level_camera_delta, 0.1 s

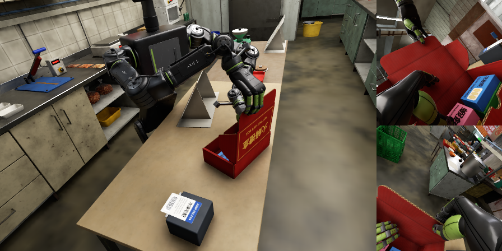R 161 388 628, -1 100 0, 68 1 -73, 0, tips 15 37 125, 21 52 126, 4 53 126, -13 52 122, -28 52 110. L 173 578 740, 8 73 -68, -11 68 72, 91, tips 17 1 124, 21 -103 125, 4 -106 125, -12 -105 122, -28 -102 103. Base. Camera 1455, -8 56 82, 99 14 0

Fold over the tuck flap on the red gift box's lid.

R493502506486500487501t501517493i499488495m500497498r500494499l500497500 L500505499500500500505t501506499i500498500m500500500r499500500l500499499 B500500500
